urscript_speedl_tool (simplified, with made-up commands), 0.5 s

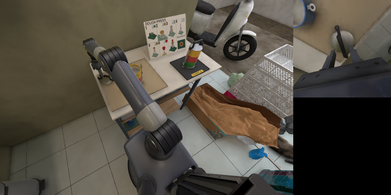R -335 615 624, 1 100 0, -15 0 -99, 42. Base. Camera 718, 0 84 54, 100 0 0

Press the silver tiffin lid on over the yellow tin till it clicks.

speedl(in_tool([0.001, -0.002, 0.004, 0.00, 0.00, 0.00]), a=5)
rq_move(157)
set_base([0.000, 0.000, 0.000])
